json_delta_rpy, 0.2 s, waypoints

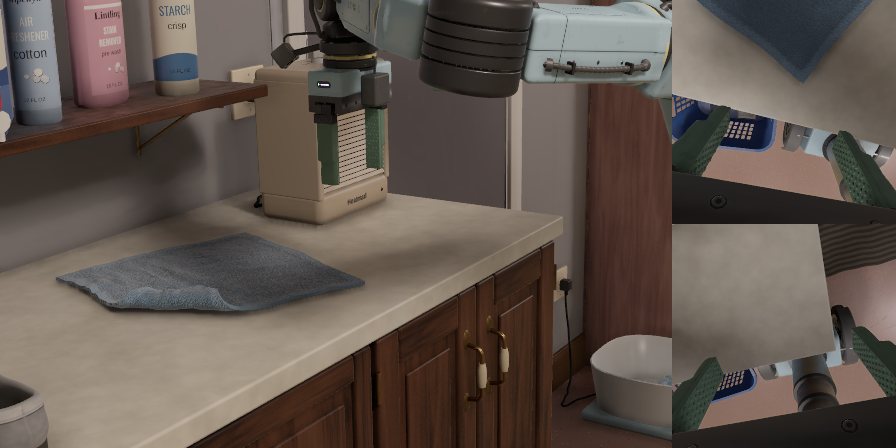R 421 22 1055, 0 0 -100, 0 -100 0, 110. L 352 397 1002, 0 0 -100, 5 -100 0, 88. Camera -421 1465 1294, 58 -77 -27, -80 -59 -4

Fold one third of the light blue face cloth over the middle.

{"right": {"position": {"x": 0.1, "y": 0.1, "z": 0.0}}, "left": {"position": {"x": 37.3, "y": 25.1, "z": -18.0}, "rotation": {"roll": 0.6, "pitch": -0.9, "yaw": 5.0}, "grip": 0.71}}
